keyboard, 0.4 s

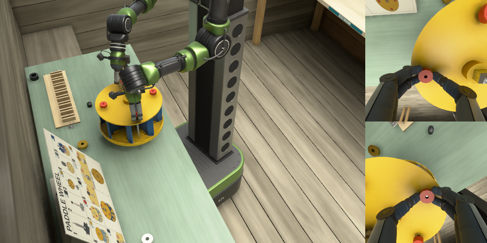R -253 1040 1250, 0 100 0, 15 0 99, 19, tips 0 -19 145, 12 19 146, -12 17 146. L -180 1041 1066, 0 100 0, -23 0 97, 18, tips 0 19 144, 12 -15 146, -12 -17 146. Base. Camera 1230, 0 71 70, 100 1 0

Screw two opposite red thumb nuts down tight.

R> r1 q10 x1 thumb 0 -11 3 index 0 10 3 middle 0 6 1 L> q10 x13 thumb 0 15 6 index 0 -9 3 middle 0 -12 4
